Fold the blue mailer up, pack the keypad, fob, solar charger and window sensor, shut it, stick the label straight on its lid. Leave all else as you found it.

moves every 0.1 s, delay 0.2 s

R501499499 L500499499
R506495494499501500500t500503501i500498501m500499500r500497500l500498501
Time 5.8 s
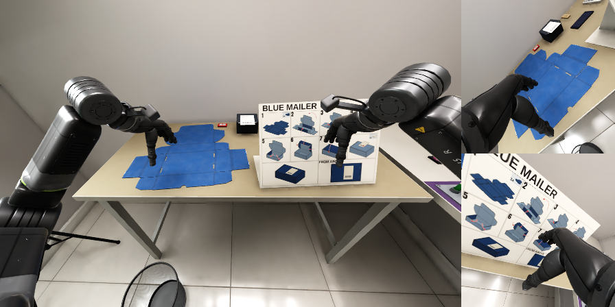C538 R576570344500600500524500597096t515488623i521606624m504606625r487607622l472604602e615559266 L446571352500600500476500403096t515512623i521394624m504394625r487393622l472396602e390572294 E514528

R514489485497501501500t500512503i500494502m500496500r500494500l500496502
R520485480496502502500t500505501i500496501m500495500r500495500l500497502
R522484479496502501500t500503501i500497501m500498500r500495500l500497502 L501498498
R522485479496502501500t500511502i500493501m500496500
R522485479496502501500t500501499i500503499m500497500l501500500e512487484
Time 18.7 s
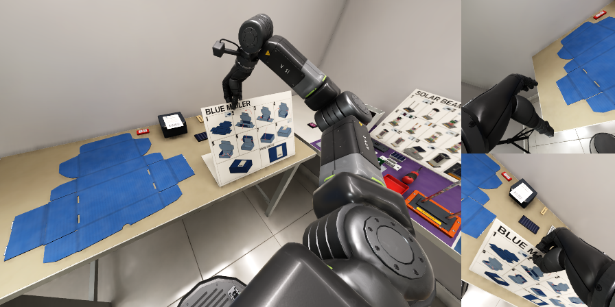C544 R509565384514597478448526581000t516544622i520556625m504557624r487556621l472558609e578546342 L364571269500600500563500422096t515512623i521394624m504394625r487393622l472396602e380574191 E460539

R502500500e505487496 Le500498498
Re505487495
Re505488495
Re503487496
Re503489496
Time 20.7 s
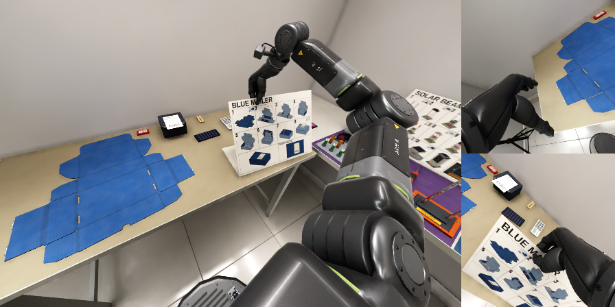C544 R533565397510598485444518581000t516544622i519557625m505556624r488555621l472556610e593541332 L364571269500600500563500422096t515512623i521394624m504394625r487393622l472396602e380574191 E460539

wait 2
Rt500512495i501487495
Rt500504499i500496499m500499500r499500500
R500499500t500499500i499501500m500501500r500501500l500501500
Rt499499500i499501500m500502500r500502500l500502500
Rt499499500i500501500l500502500
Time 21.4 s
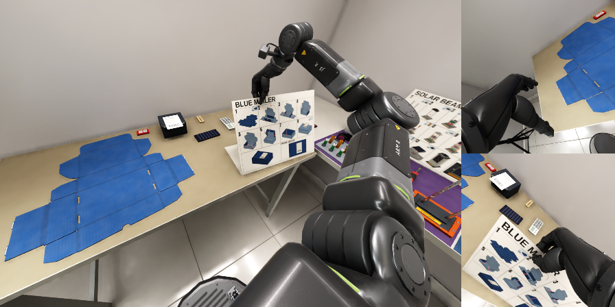C544 R536565398510598485444518581000t517543623i520557625m505556624r488555621l472555610e593541332 L364571269500600500563500422096t515512623i521394624m504394625r487393622l472396602e380574191 E460539

hold
Rt499499500i500502500m500501500r500502500l500502500
Rt499498499m500502500r500503500l500503500
Rt499498499r500503500l500503500
hold
R499499499t499497500i500502500m500501500r500502500l500502500
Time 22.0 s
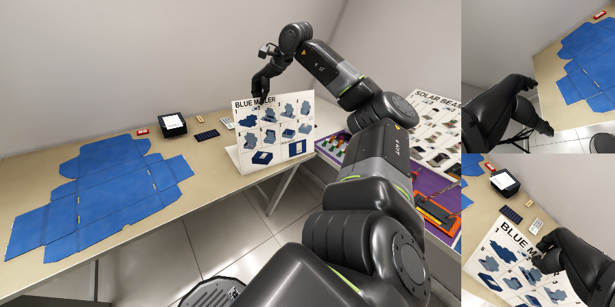C544 R536565398510598485444518581005t516539623i520560625m505559624r488559621l472559610e593541332 L364571269500600500563500422096t515512623i521394624m504394625r487393622l472396602e380574191 E460539

Rt499493501i500504500m500504501r500505501l500508500
Rt500492502i501504500m500505501r500505501
Ri501503500
Rt500495501i501503500m500504500r500503500l501503500
Rt500495500i501504500m500504500r500504500l501503500
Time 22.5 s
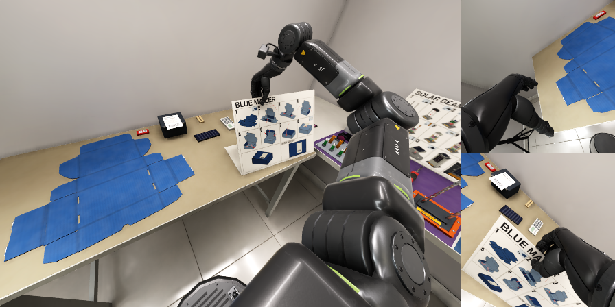C544 R535565398510598485444518581017t515532624i520564625m504564625r488564621l472568610e593541332 L364571269500600500563500422096t515512623i521394624m504394625r487393622l472396602e380574191 E460539

hold
Rt500497500
Rt500497500i500503500m500503500r500503500l500502500
Rt500497500l500503500
R500498499
hold
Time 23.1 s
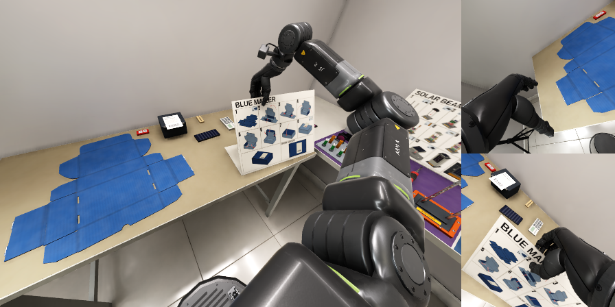C544 R535565398510598485444518581028t515525624i521568625m504569625r488569621l473571610e593541332 L364571269500600500563500422096t515512623i521394624m504394625r487393622l472396602e380574191 E460539

Rt500496500i500503500m500503500r500503500l499503500
hold
R499498498i500503500r500503500
hold
R499497499t500497500i500503500m500503500r500503500l500503500
R494490498500501500500
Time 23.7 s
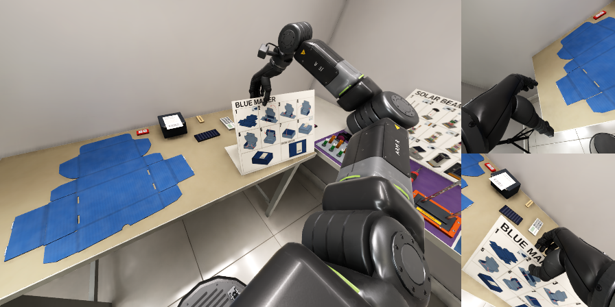C544 R535565398510598485444518581038t515520624i521573625m504573625r488574622l472576610e593541332 L364571269500600500563500422096t515512623i521394624m504394625r487393622l472396602e380574191 E460539

R488482497500502500500t500497500i500503500m500503500r500503500l500503500
R484477497501502500500t500496500i500504500m500504500r500504500l500503499
R482477496501502500500i500503500r500503500
R475480491t500495500i500505500m500505500r500505500l500505500
R467484485t500497500i500502500m500502500r500502500l500503500e485486505
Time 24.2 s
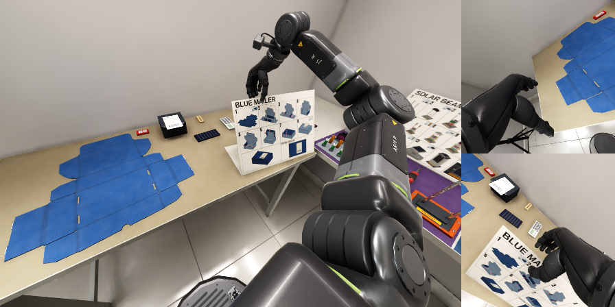C544 R531559398509598485446517582046t515517624i521577625m504577625r488578622l472580610e589538334 L364571269500600500563500422096t515512623i521394624m504394625r487393622l472396602e380574191 E460539

R461487482t500495500i500505500m500505500r500505500l500505500e483485505
R458487481t500498500i500502500m500502500r500502500l500501500e479484506
R457490479t500495500i500505500m500505500r500505500l500504500
R457493478500501501500t500498500i500502500m500502500r500502500l500501500
R458499478500502501500t500495500i500505500m500505500r500505500l500504500
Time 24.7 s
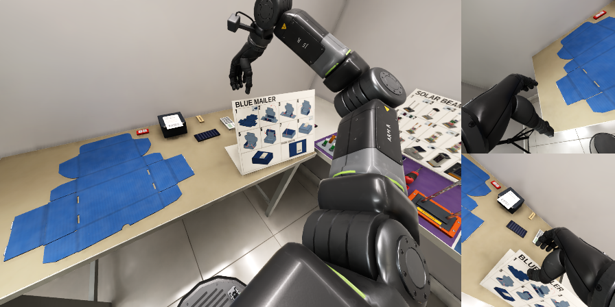C544 R515551392509599486447517583057t515511624i521583625m504583625r488583622l472586609e580530337 L364571269500600500563500422096t515512623i521394624m504394625r487393622l472396602e380574191 E460539

R459503477501502501500t500498500i500501500m500501500r500501500l500501500
R459505477t500495500i500504500m500504500r500505500l501502500
R459505477501502501500t500498500i500501500m500501500r500501500l500501500
R459505477501502501500t500495500i500505500m500505500r500505500l500505498
R459505477501502501500t500499500i500501500m500502500r500501500l500502499e471489502
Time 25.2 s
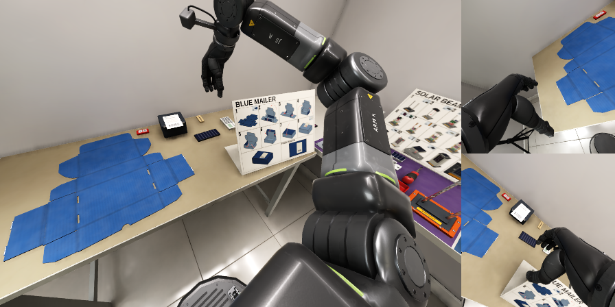C544 R492550381508599486449516584066t515507624i521587625m504587625r488588622l472589609e568526340 L364571269500600500563500422096t515512623i521394624m504394625r487393622l472396602e380574191 E460539

R459505477t500495500i500505500m500505500r500505500l500504498
R462504478501502501500r500503500
R477503486
R493500495
hold
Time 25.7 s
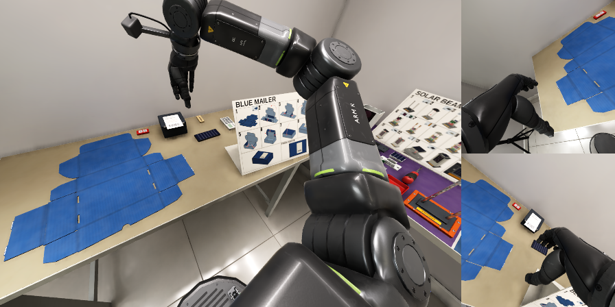C544 R467554368507599488452514587078t514500624i521593625m504593625r487594622l473591608e552521342 L364571269500600500563500422096t515512623i521394624m504394625r487393622l472396602e380574191 E460539

hold
hold
hold
hold
R502498499
hold
